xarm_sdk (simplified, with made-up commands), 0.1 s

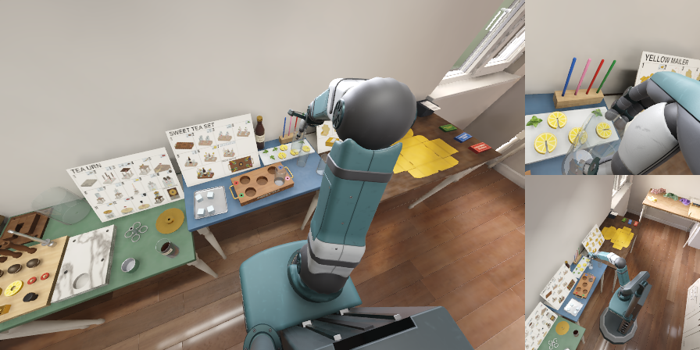R 609 -166 268, 16 20 -97, 79 -62 0, 51, tips 15 12 124, 21 79 126, 4 78 126. Base. Head -13 53. Camera 12 156 798, 59 -14 -80, -23 -97 0
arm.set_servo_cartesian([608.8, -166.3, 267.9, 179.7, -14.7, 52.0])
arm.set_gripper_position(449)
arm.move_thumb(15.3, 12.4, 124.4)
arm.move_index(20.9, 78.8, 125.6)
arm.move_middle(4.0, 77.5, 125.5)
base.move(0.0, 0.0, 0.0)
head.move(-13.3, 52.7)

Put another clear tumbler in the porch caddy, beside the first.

arm.set_servo_cartesian([603.5, -114.2, 225.2, 180.0, -15.2, 56.4])
arm.set_gripper_position(321)
arm.move_thumb(16.4, 29.4, 122.4)
arm.move_index(20.3, 68.5, 124.4)
arm.move_middle(4.6, 70.2, 124.1)
